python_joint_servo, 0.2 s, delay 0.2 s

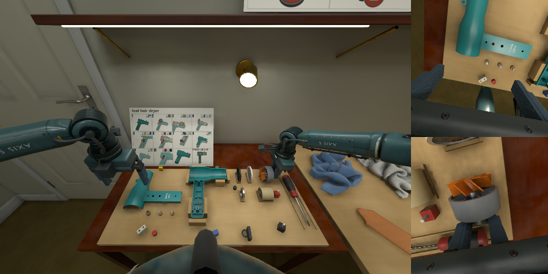R joints 91 48 -117 83 -86 64 -55, 506 -309 780, 0 0 -100, 100 0 0, 25. L joints 92 65 -93 124 -90 88 -120, 371 249 915, 1 -1 -100, 0 -100 1, 110. Torso joints 349. Base. Head 0 38. Camera 116 0 1290, 79 0 -61, 0 -100 0
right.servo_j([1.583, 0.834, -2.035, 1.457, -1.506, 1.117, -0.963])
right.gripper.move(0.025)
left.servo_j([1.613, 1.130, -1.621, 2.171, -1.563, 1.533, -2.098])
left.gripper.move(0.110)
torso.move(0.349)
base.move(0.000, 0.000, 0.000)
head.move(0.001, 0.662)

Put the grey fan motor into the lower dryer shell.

right.servo_j([1.690, 0.867, -2.018, 1.523, -1.471, 1.216, -0.947])
right.gripper.move(0.000)
left.servo_j([1.608, 1.131, -1.624, 2.171, -1.569, 1.528, -2.098])
torso.move(0.351)
